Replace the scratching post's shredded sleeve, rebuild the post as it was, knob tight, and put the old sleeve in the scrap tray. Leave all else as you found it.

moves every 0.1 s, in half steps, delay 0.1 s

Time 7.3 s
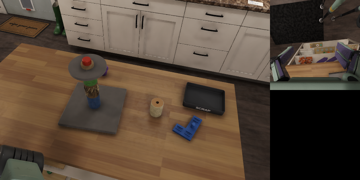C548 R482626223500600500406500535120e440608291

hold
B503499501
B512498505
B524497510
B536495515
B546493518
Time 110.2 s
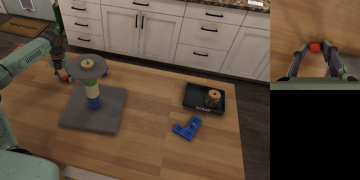C548 R410694448500600500600500501050e368640369

hold
hold
hold
hold
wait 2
R500478498
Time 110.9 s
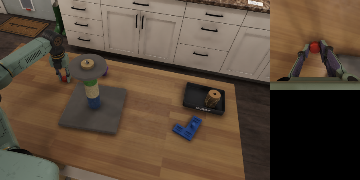C548 R410694448500600500600500501033e368640369

R500452498
R505422497500494498500
R512406495500484498500
R525394490502470500500
R535396482502460500500
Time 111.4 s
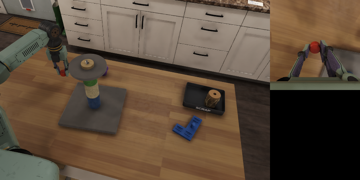C548 R411682448501600500600499504033e370633368

R542398477502450499500
R543402473501446496500
R545404468501444496500
R546404464501442496500e524452485
R545408459501442496500e520468493
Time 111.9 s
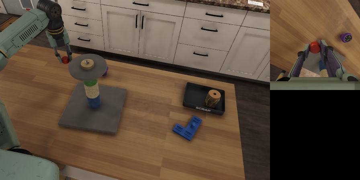C548 R421655442502600502590497544033e377618365

R546408455499442494500e521468491
R542410454499444494500e524464487
R542408453498442493500e525472491
R547412450499440487500e517486498
R552422445502438482500e503492495
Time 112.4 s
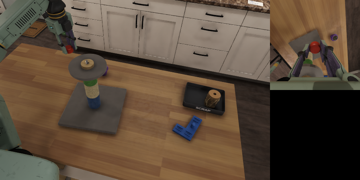C548 R432631431504600505556494583033e383609362

R559446434500438484500e498496493
R566466423493436486500e499496496
R568490422490442491500e504498501
R563506427488448497500e507498504
R546512445490462500500e510500509
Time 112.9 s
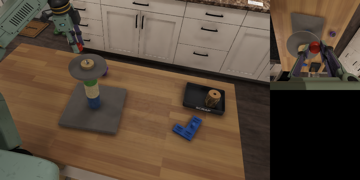C548 R449615412513599509497492600033e383607360

R529508466492478500500e508500508
R514510483494488501500e507502506
R508510494495494503500
R502506499
hold
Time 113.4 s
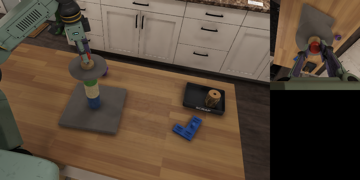C548 R457618403510599505476497597033e385607362

hold
hold
R500504500
R500508500500502502500
R500508500500512502500
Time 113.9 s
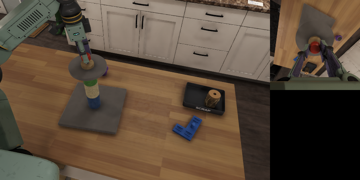C548 R457619403510599505476498597033e385607362

R500506500501526502500
R500506502503548503500
R500504500505570505500e502506507
R502504500507580506500e502498500
R500504500507582504500e500498498
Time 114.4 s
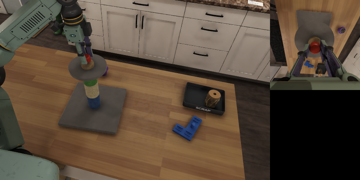C548 R457620403508600503510496599033e386609364

R500504500505582503500e500502500
R500502500505580503500e500500500
R502502500505580503500e500498500
R500502500505576503500e500500500
R500502500503550503500
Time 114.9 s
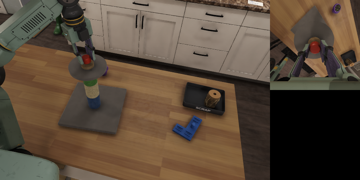C548 R457621403507600503579492561033e386609364

hold
hold
hold
R500504500502516500500e499498498
R500508500501538502500e499498498
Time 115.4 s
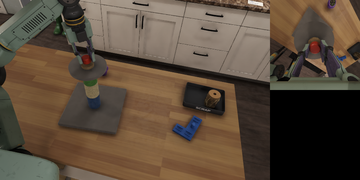C548 R457621403507600503588492547033e386609364

R500506500503572505500e502498500
R500504502505602505500e502500500
R500504500507618504500e500502500
R500504500508624502500e498502500
R500504500507624504500e498502500
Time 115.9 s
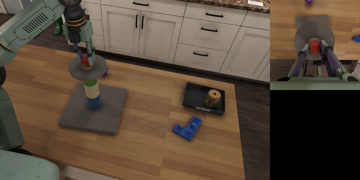C548 R457622403506600503595495469033e386609364

R500502500507624504500e498500500
R500502500507624504500e498500500
R498502500505622503500e498502501
R498502500507620504500e500502502
R498502500507620504500e498500500
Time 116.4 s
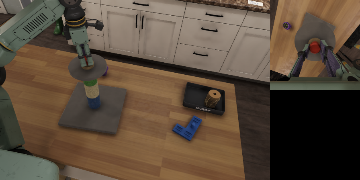C548 R457622403506600502514501401033e386609364

R498502500507624504500e499500498
R498500500507620504500e500500500
R498500500507622504500e498500500
R498500500507622504500e499498498
R498500500508622502500e499500498
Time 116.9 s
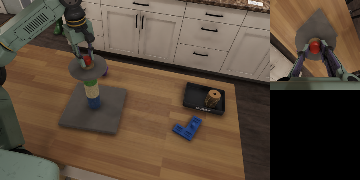C548 R457622403506600502418506444033e386609364

R498500500508624502500e497500497
R498500500508622502500e496500499
R498500500507622504500e498500500
R498500500507620504500e498500500
R498500500507614504500e499500498
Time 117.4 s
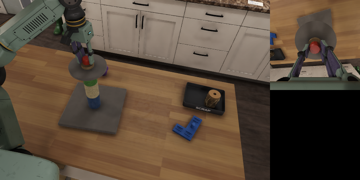C548 R457622403506600502413504550033e386609364

R498500500506572501500
hold
hold
hold
R500500500496452499509
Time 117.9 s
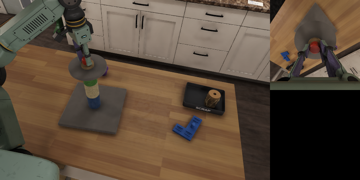C548 R457622403506600503442501582033e386609364

R500500500494404499500e501484488
R500498500494382499500e502490492
R502498500495384497500e502496499
R501500502493386496500e500498500
R500500500493388496500e500500502
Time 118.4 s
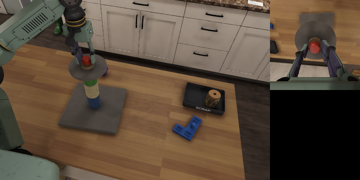C548 R457622403506600503401505510042e386607362

R500500500493386496500e500500502
R500500500494388499500e500500500
R500500500494386499500e502500500
R500500500493386496500e500502500
R500500500493388496500e500502500
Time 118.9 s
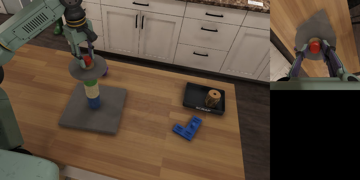C548 R457622403505600503442505419042e386607363

R500500502495386497500e500500500
R500500500494388499500e500500500
R500500500493384496500e500500500
R500500500493386496500e498500500
R500500500495384497500e498500500
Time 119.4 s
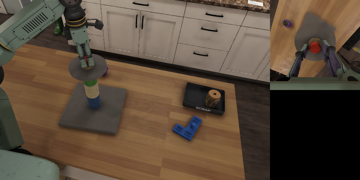C548 R457622403506600502541500409042e386607363

R500500500494388499500e500500500
R498500500492386498500e500502500
R500500500493388496500e500502500
R500500500495388497500e498502500
R500500498495386497500e500500500
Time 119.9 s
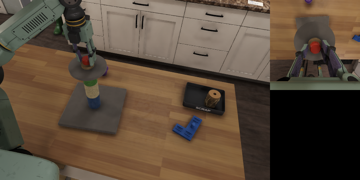C548 R457622403506600502599494489042e386607363

R500500498492386498500e500500500
R500500500493384496500e500500500
R500500500493384496500e500500500
R500500500493384496500e500500500
R500500500492386498496e501500502
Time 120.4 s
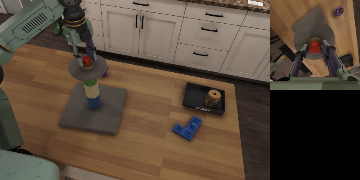C548 R457622403506600502559494580042e386607362

R500500500494386499500e501500502
R500500500494396499500e500500500
R500500500497432497500
hold
hold
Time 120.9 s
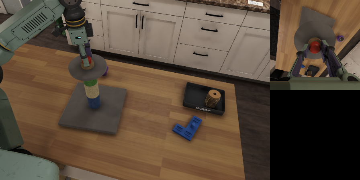C548 R457622403506600503481498598038e386607362

hold
hold
R500500500
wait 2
R500500500501548502493
R500500500505596503500e505516515
R500500500507618504500e502508507
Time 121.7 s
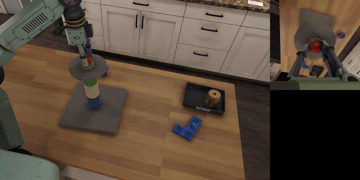C548 R457622403506600502505497600037e386608363

R500500500507620504500e500500500
R500500500507624504500e499498498
R500500500508622502500e499498498
R500500500508622502500e498500500
R500500500508622502500e498500500
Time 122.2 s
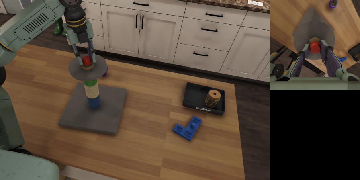C548 R457622403505600502591494541034e387608364

R500500500508624502500e498500500
R500500500508622502500e498500500
R500500500507622504500e498500500
R500500500507622504500e500500500
R500500500507624504500e500502500
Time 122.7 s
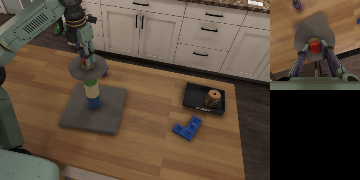C548 R457622403505600503577498436033e386608364

R500502500505624503500e500502500
R500502500505620503500e500500500
R500502500507620504500e498500500
R500500500508622502500e498500500
R500500500508622502500e498500500
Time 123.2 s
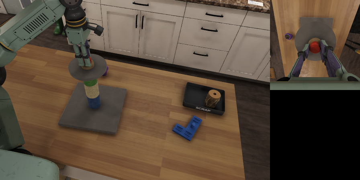C548 R457622403505600503475504403033e386609364

R500500500507622504500e500500500
R500500500507622504500e500500500
R500500500507624504500e499500498
R500500500508622502500e499500498
R500500500508622502500e498500500
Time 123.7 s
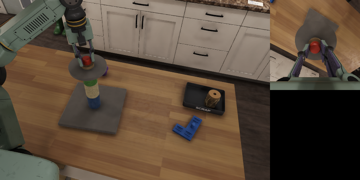C548 R457622403505600502402506480033e387609364

R500500500507622504500e498500500
R498500500507624504500e500500500
R498500500505614503500e500500500
R498500500504574501500
hold
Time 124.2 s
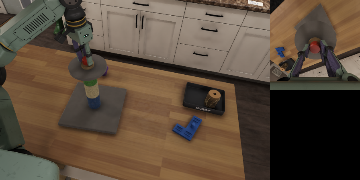C548 R457622403506600502434502575033e386609364

hold
hold
R500500500498452501509
R500500500494402501500e502482484
R500500500494380499500e502490492
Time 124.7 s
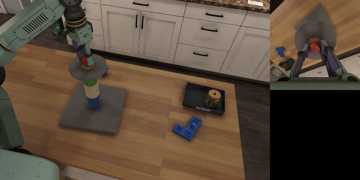C548 R457622403505600502422503562036e386608364

R502500500495380497500e500498498
R500500500495378497500e500500500
R500500500493376496500e500500502
R500500502493378496500e501500502
R500500502492378498500e502500500
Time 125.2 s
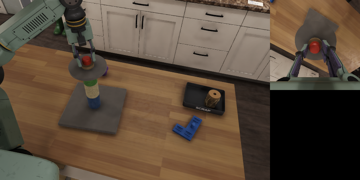C548 R457622403505600502410506457042e386607363

R500500500494380499500e502500500
R500500498495378497500e500500500
R500500500495376497500e498502500
R500500500493378496500e500500500
R500500500493378496500e500500500
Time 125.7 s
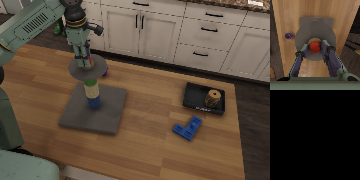C548 R457622403505600502487503401042e386607363

R500500500494378499500e500500500
R498500500494378499500e500500502
R500500500495380497500e498500500
R500502500493376496500e498502500
R500500500493378496500e500500500
